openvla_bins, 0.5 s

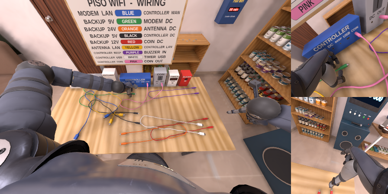R 500 87 504, 4 27 96, 99 10 -8, 72, tips 15 -12 123, 15 106 124, 6 43 74, -10 40 66, -21 39 60. L -110 -28 772, 16 59 79, -6 81 -59, 12, tips 18 -28 107, 17 -66 108, 6 -43 74, -10 -40 66, -21 -39 59. Base. Head 13 54. Camera 622, 0 -58 -81

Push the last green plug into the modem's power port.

128 128 128 128 128 128 190 128 128 128 128 128 128 128 128 128 128 128 128 128 128 128 128 136 139 129 128 128 31 128 128 128 128 128 128 128 128 128 128 128 128 128 128 128 128 128 128 128 128
